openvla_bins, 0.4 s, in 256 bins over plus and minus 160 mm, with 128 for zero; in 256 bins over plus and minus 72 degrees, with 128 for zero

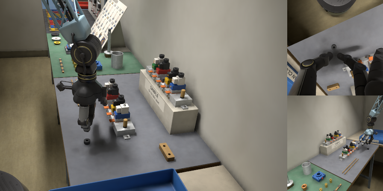R -197 98 1030, -8 86 50, 12 -49 86, 11, tips 0 -18 176, 30 122 159, 0 16 178, -30 125 157. Camera 681, 9 -88 -47

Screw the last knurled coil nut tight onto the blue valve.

126 134 130 128 124 126 20 128 128 128 128 128 128 128 128 128 128 128 128
